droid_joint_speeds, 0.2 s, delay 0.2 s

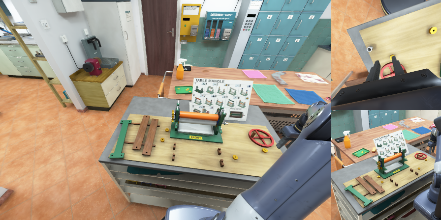R joints 44 41 66 1 73 -44, 444 -362 125, 1 1 -100, -1 100 1, 35. Torso joints 488. Base. Camera 24 164 662, 75 10 -66, 14 -99 0

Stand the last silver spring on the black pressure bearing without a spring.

[0.17, 0.18, -0.08, 0.00, -0.10, -0.18, 0.68, 0.000, 0.000, 0.000, 0.00]
